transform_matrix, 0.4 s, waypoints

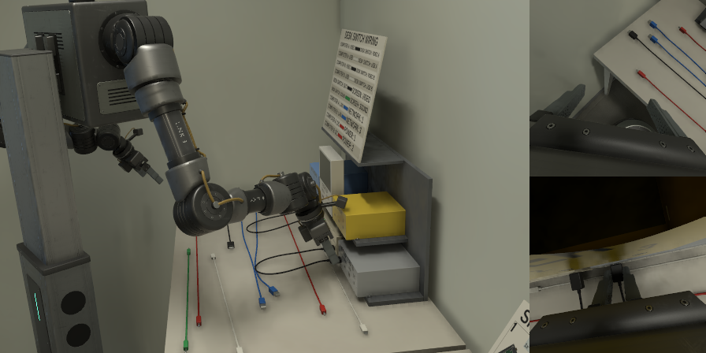R 450 -430 845, 35 -22 -91, -53 -85 0, 19. L 331 321 929, 62 -1 -79, 0 -100 0, 110. Base. Camera -509 -1403 1486, 58 76 -29, 78 -62 -5
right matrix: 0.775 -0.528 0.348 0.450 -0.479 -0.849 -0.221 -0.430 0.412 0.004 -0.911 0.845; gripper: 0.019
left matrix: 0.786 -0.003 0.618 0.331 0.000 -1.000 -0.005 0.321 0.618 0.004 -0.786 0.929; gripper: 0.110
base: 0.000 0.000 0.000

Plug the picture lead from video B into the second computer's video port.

right matrix: 0.768 -0.532 0.357 0.453 -0.482 -0.847 -0.225 -0.432 0.422 0.001 -0.907 0.845; gripper: 0.000
left matrix: 0.787 -0.003 0.616 0.333 -0.001 -1.000 -0.004 0.320 0.616 0.003 -0.787 0.929
